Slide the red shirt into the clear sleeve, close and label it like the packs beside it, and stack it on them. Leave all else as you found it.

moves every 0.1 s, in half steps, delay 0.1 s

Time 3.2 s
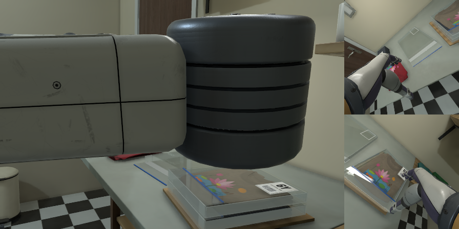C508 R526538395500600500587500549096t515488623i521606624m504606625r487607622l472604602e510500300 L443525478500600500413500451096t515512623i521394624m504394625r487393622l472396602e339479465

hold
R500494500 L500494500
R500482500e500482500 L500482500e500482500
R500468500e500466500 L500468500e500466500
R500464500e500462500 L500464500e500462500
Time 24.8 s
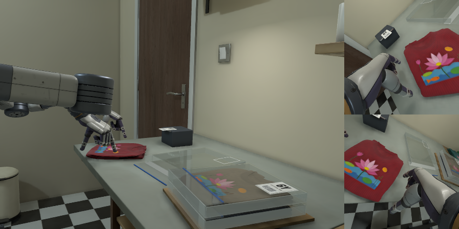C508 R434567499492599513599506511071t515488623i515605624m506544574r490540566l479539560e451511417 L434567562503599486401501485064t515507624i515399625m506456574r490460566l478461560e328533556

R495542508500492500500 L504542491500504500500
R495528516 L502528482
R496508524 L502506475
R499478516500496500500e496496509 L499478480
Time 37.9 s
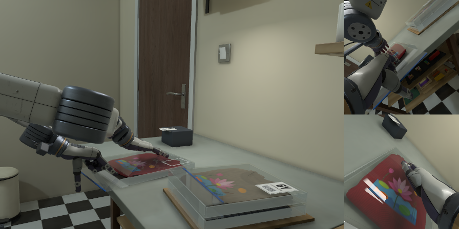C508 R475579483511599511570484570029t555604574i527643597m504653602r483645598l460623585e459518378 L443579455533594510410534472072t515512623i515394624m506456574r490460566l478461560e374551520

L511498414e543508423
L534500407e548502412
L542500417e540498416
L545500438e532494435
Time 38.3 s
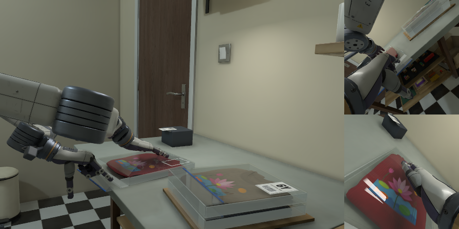C508 R475579482511599511570484570029t555604574i527643597m505653602r483645598l460623585e459518378 L443578439533594510410534472072t515512623i515394624m506456574r490460566l478461560e380552507

Rm500495506 L545500460
L543500489
L535500513
L513500528
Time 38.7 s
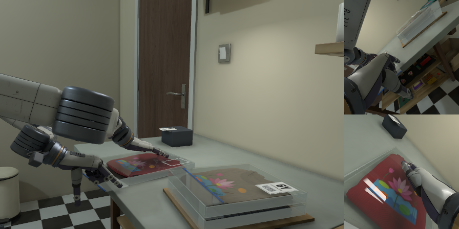C508 R475579482511599511570484570030t555604574i527643597m505654602r483645598l460623585e459518378 L452578431532594510410534472072t515512623i515394624m506456574r490460566l478461560e385551497

L493500533
L484500535
Rm500495506 L486500536e488498537
L497500534e491494532
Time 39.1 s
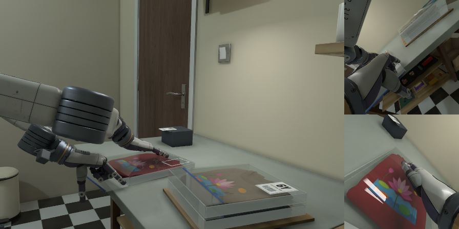C508 R475579482511599511570484570029t555604574i527643597m505653602r483645598l460623585e459518378 L452578436533594510410534472072t515512623i515394624m506456574r490460566l478461560e383551502

Rm500494506 L499500531e493494526
L480502523500496500500
Rm500493507 L455502518500494500500
Rm500495505 L431502529500492500500
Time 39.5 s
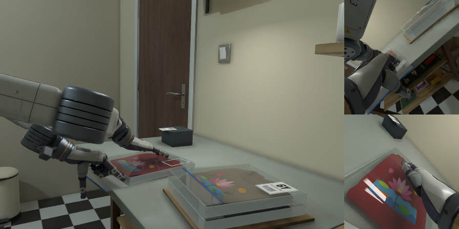C508 R475579482511599511570484570029t555604574i527643597m504653602r483645598l460623585e459518378 L450578443533594510411535472072t515512623i515394624m506456574r490460566l478461560e381551508

L421500549500490500500e460514543
L419502566500488500500e453510558
L419502576500486500500e447506563
L421502582501486503500e439504565
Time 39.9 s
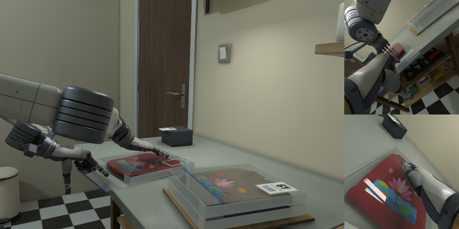C508 R475579482511599511570484570029t555604574i527643597m504653602r483645598l460623585e459518378 L436578451533594512413535466072t515512623i515394624m506456574r490460566l478461560e374554516

L421500582501488503500e433500566
L428502577500488500500e435496563
L437502571500488500500e439492558
L454502563502490501500
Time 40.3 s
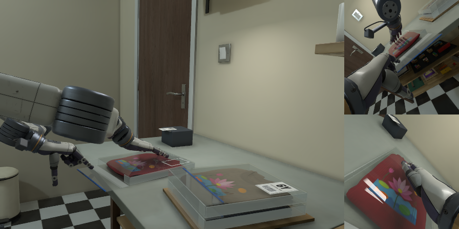C508 R474579482511599511570485570029t555604574i527643597m504654602r483645598l460623585e459518378 L420578467531594514416535458072t515512623i515394624m506456574r490460566l478461560e361554529

L474500555502494501500
L501500543
L521500530500498500500
L530502505
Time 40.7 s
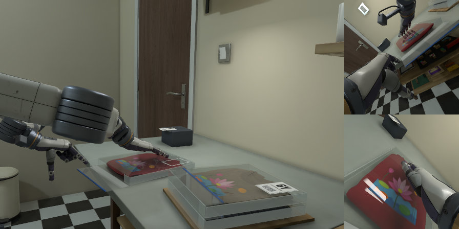C508 R474579482511599511570485570029t555604574i527643597m504653602r483645598l460623585e459518378 L414578479531594516418535455072t515512623i515394624m506456574r490460566l478461560e352551538

L531500485
Rm500494506 L531500475e537504476
L530500479
L532500487
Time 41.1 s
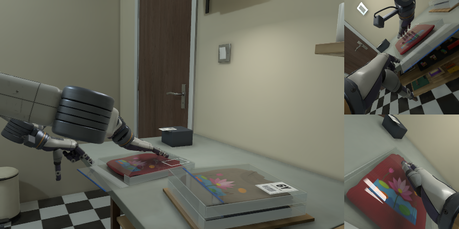C508 R475579482511599511570484570029t555604574i527643597m504653602r483645598l460623585e459518378 L420578477530594517418535454072t515512623i515394624m506456574r490460566l478461560e355551536

L529500495
Rm500494507 L519500500
hold
hold
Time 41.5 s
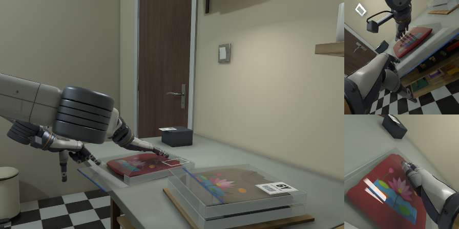C508 R475579482511599511570484570029t555604574i527643597m504653602r483645598l460623585e459518378 L425578476530594517418535454072t515512623i515394624m506456574r490460566l478461560e359551534

Rm500494506
hold
L491502492500504500500
L475502479502512497500
L461504465503520492500e488502507
